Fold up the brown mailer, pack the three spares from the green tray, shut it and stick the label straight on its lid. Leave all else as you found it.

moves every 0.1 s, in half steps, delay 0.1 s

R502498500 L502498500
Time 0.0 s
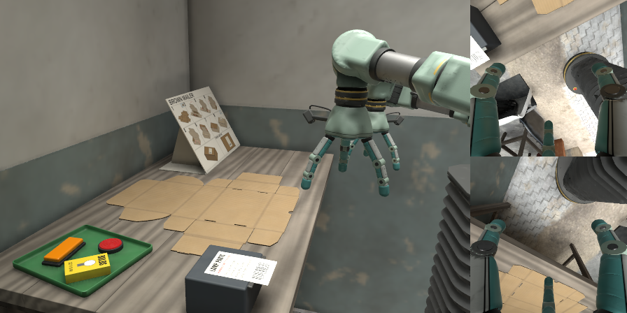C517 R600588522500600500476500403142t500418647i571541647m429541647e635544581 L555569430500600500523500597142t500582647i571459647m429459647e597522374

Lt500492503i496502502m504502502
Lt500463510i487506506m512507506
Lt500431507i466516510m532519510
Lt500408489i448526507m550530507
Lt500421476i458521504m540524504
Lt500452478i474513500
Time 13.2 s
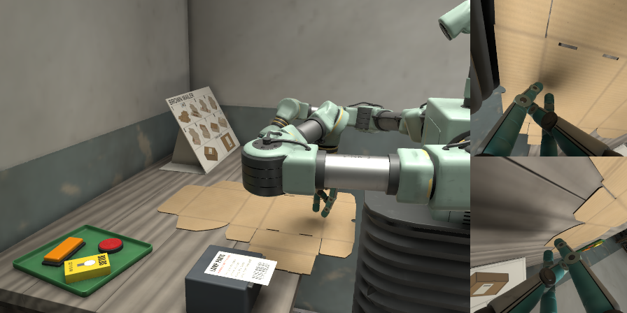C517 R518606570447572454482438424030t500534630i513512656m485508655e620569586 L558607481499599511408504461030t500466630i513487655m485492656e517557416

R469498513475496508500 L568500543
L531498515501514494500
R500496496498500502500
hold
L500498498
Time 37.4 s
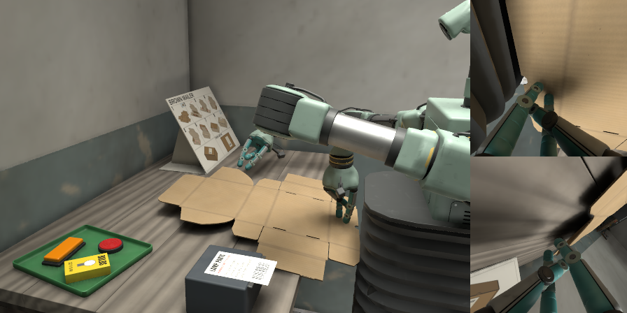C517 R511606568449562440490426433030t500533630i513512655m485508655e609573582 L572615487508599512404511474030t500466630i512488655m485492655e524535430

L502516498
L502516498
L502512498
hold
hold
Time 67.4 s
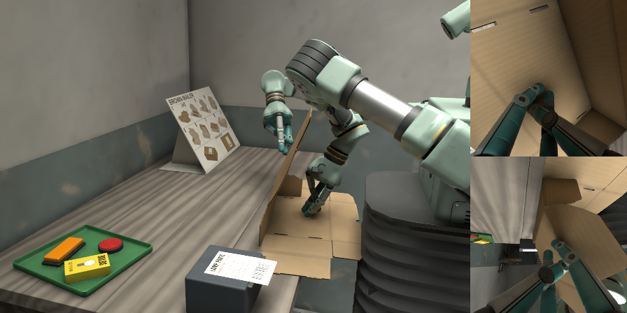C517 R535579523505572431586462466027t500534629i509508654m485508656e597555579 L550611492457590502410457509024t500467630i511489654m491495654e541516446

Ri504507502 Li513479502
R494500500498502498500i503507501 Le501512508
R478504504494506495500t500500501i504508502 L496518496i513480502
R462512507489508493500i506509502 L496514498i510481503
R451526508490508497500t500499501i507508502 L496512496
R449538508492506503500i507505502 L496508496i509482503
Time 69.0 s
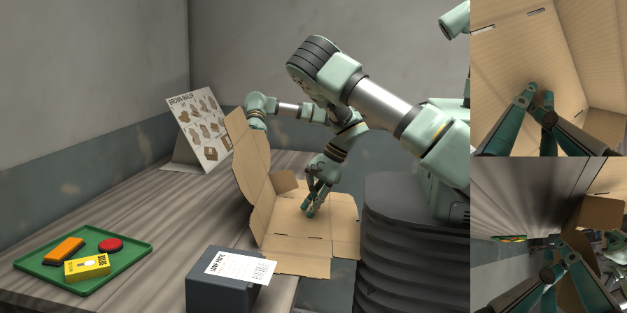C517 R513591539486558419573451452030t500534630i513512656m485508656e590564575 L549610492457590502410457509033t500467630i519477657m491495654e542514445

R599482562522504502500 L502490496i505496500
R621476532530504503500 L502488496i501502500
R637470505537506505500 L502488498i495511500
R645466488541506505500 L502488498i494511499
R650462469543506504500 L502488498i495508499
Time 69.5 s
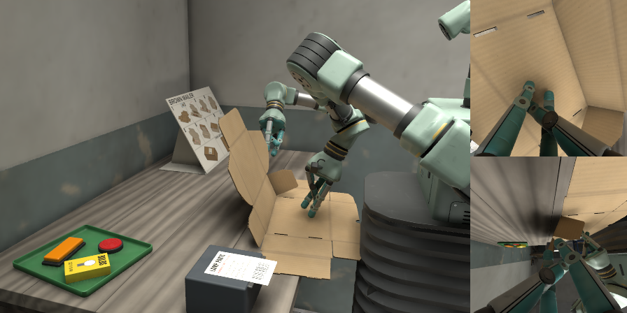C517 R531588553482569429572460443030t500534630i513512656m485508656e611559585 L549608492457590502410457510034t500467630i521477657m491495654e542512444

R651460459543506504500 L502488496
R648456450541506505500 L500488496i501500500
R642456448539506505500 L500490496i502500500
R605468459528504504500 L500492498i502500500
R560482475 Li503499501
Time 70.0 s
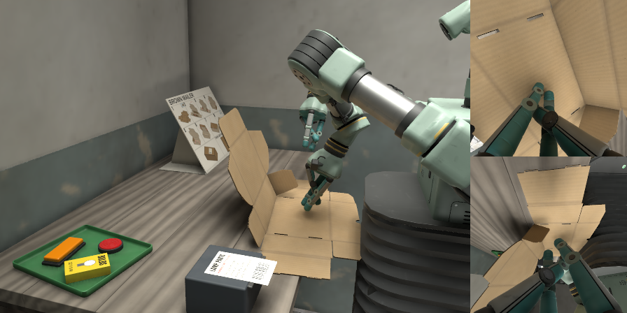C517 R561580547476585453570482431030t500534630i513512656m485508656e640554589 L549606492457590502410457509024t500467630i511488655m491495654e542511443

R519494490506500500500 Li504498501
Li504498501
Li504497501
R502496496 Li502498500
R504492496 L504492498i503498500
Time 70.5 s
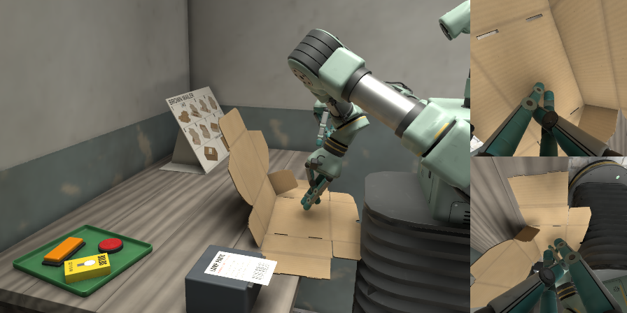C517 R568579544475588460569488429030t500534630i513512656m485508656e645552589 L549606492457590502410457509024t500467630i512489656m491495654e542511443

R504480496e498482500 L504480498e502484504
R502464498e498464500 L502464498e500468504
R500450498e498448500 L502450498i504498501e500454504
R500450496e498448500 L502450498i504498501e498454504
R502462496e498462500 L502462496e498468502
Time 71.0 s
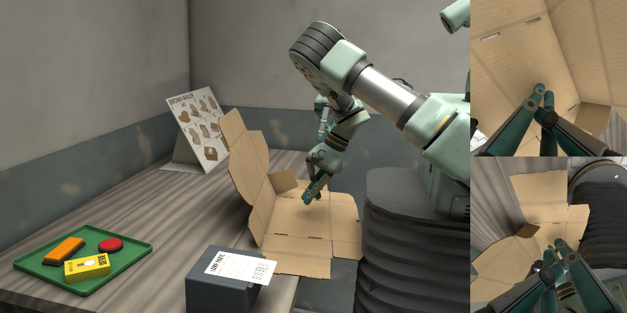C517 R568574544475588460570488429030t500534630i513512656m485508656e645548589 L549601492457590502410457509023t500467630i510489655m491495654e542506443

Li504498501
Li502499500
Li503498500
Li503498500
Li501499500
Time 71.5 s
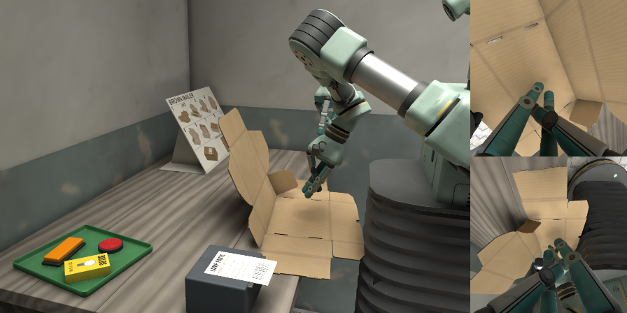C517 R569570544475588460570488429030t500534630i513512656m485508656e645543589 L549597492457590502410457510024t500467630i512488655m491495654e542502443

L502498498
hold
B493502496
B480505489
B463509480
B451513472
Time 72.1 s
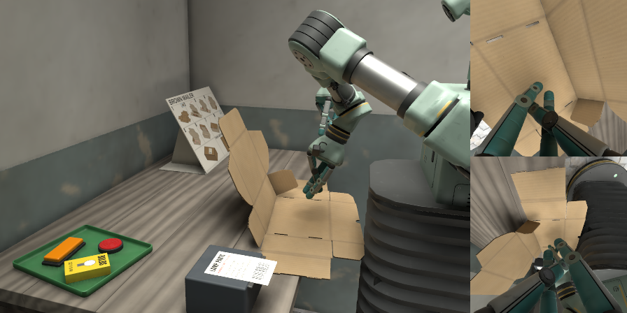C517 R571570544475588460569487428030t500534630i513512656m485508656e649543587 L551598492457590502410457511025t500467630i513487655m491495654e545502443

B443515468
B441516467
B445514470
B455512474
B469508482
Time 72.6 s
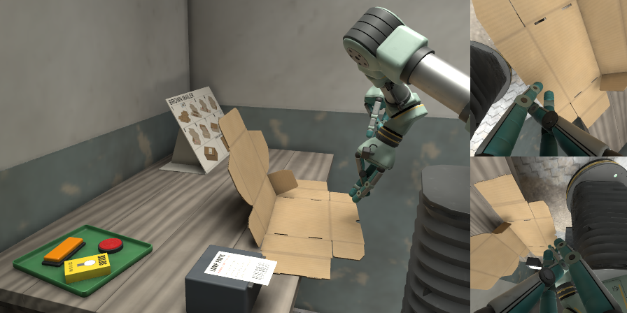C517 R607569533470588463561488422030t500534630i513512656m485508656e687543569 L581596483457590507412456520025t500467630i513487655m491495654e568502436

B485504491
R494500502
hold
hold
hold
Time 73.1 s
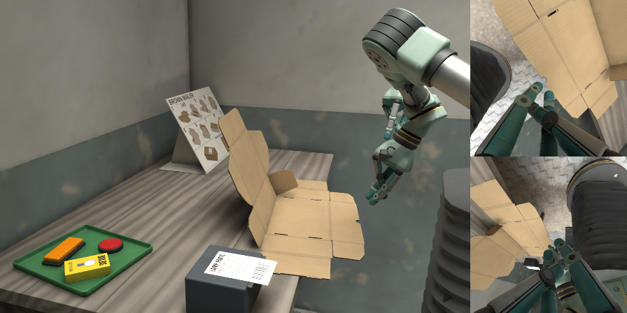C517 R615570530469588464558487420030t500534630i513512656m485508656e697543563 L588597481458590508413457523025t500467630i513487655m491495654e575503434

hold
hold
hold
hold
hold
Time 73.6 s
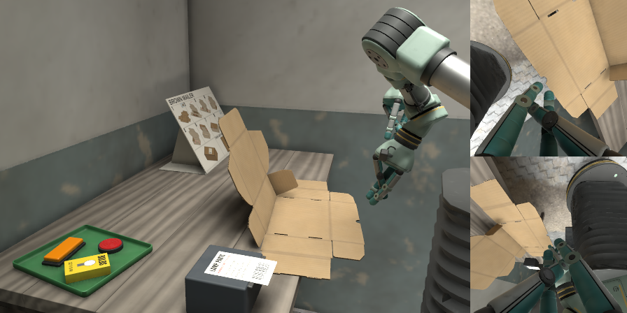C517 R616569530469588464558488420030t500534630i513512656m485508656e698543563 L589597481457590509413456522025t500467630i513487655m491495654e575502434

hold
hold
L482504457507484491500
L459510419512468481500
L438514381520450470500
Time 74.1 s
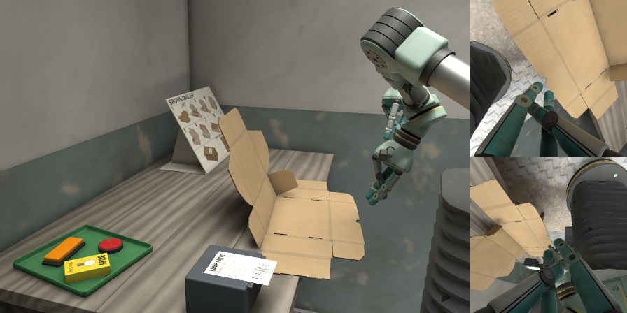C517 R616570530469588464558488420030t500534630i513512656m485508656e698543563 L588597480458590509412457521025t500467630i513487655m491495654e574502434

L428516363521440464500
L428518357519434462500e387546319
L430524357517432462500e403554305
L430530359513432463500
L430538361509430463500
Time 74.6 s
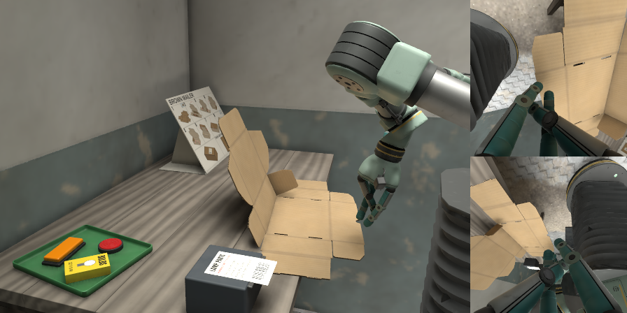C517 R615570530469588464558488420030t500534630i513512656m485508656e698543563 L575601454477597508405479479025t500467630i513487655m491495654e550510401

L430546363505430461500
L433552371503432464500e487572318
L439550397502450474500e500558359
L448542428501470484500e504544407
L457528461e502530454
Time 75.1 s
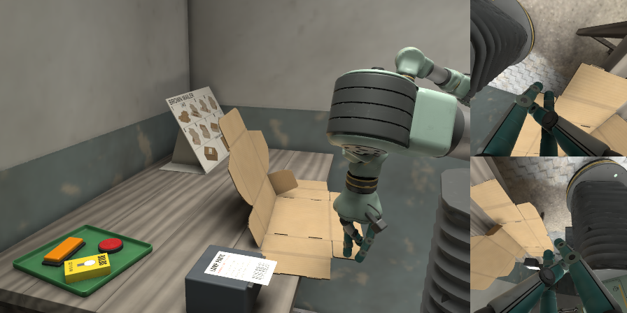C517 R615570530469588464558488420030t500534630i513512656m485508656e698543563 L561611428499600507423504436025t500467630i513487655m491495654e543524362

L463514485500498498500e500514480
L462504497500506500500
L462498499500510502500
L460496499500512502500
L460496497500514502500
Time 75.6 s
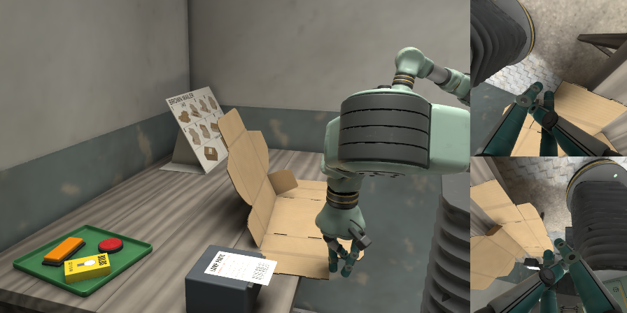C517 R615570530469588464558488420030t500534630i513512656m485508656e698543563 L552615423502600507425506434025t500467630i513487655m491495654e544528355

L464498499500512500500m493496501
L472498498500510500500m494497501
L482498500m493497501
hold
hold
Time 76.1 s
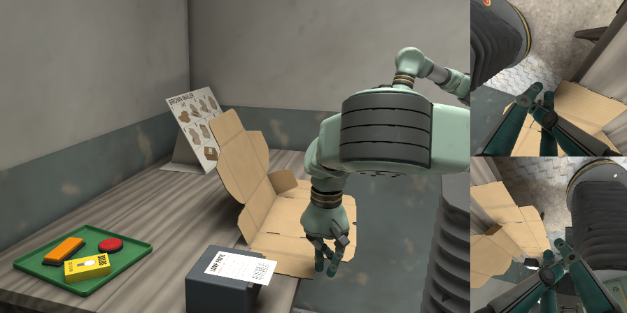C517 R615570530469588464558488420030t500534630i513512656m485508656e698543563 L545614423502600507420506440025t500467630i513487655m491495654e544527355

Lm494497501
hold
Lm495497501
R497500492506488503500 L508490495
R490506481515466511500 L517478493
R484510471526446518500 L517462515502494500500
R481510465530432522500 L505454560506480500500
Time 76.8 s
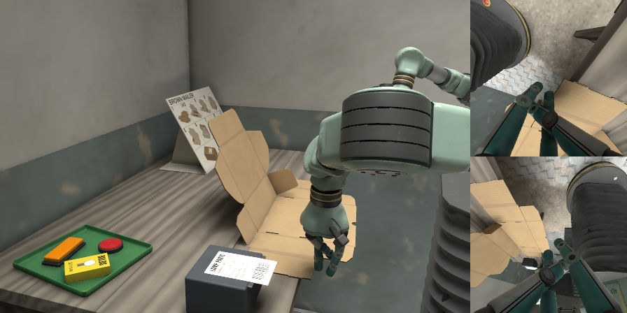C517 R615570529470589465563491423030t500534630i513512656m485508656e697543563 L546613423502600507420506441026t500467630i513487655m490495654e544527354

R479510466532428523500 L485458608510468499500
R477512466532424523500 L467472639512460497500e483500608
R475514464532424521500 L458486650514456497500
R472516458532424521500 L454494650514456497500
R472516454532424519500 L454496648516456497500
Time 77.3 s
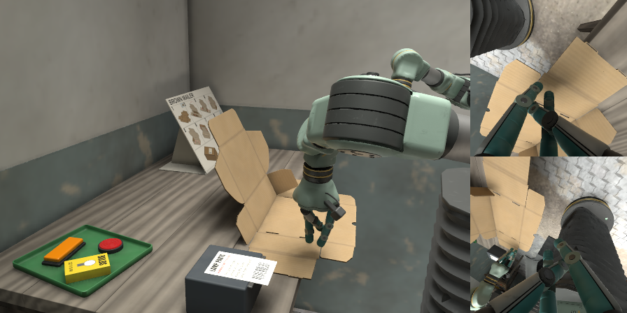C517 R610573523472591470592516464030t500534630i513512656m485508656e688543565 L543607443501599513433510426026t500467630i513487655m490495654e542525369

R472518450532422519500 L454498648516456495500
R472518450532422517500 L456502646516456495500
R472518450529422516500 L458506644515456493500
R472518450529422516500 L468516617514464495500
R474518450529422514500e427486492 L480528572
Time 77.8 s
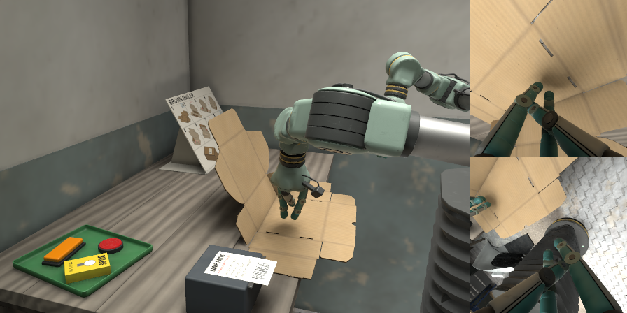C517 R604577514475594476593530522030t500534630i513512656m485508656e674542565 L533607474500598522460520411026t500467630i513487655m490495654e542532393

R476516450529422514500 L492534529
R478516448527422512500 L498534502
R480516448527420512500 L500528496
R480518450527420510500 L502526496
R480518452527420510500 L500526496
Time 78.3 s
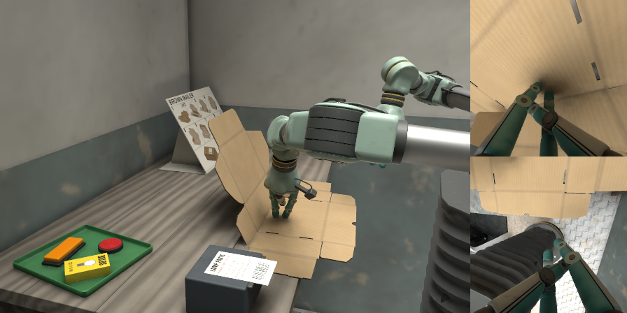C517 R599581504478596482563528573030t500534630i513512656m485508656e660540563 L531613484499597526469525408025t500467630i513487655m490495654e543538401

R480520453525420508500 Li501501500
R480522453525420506500
R482526453525418506500
R484532451524418504500
R486540451522418504500 Li502502501
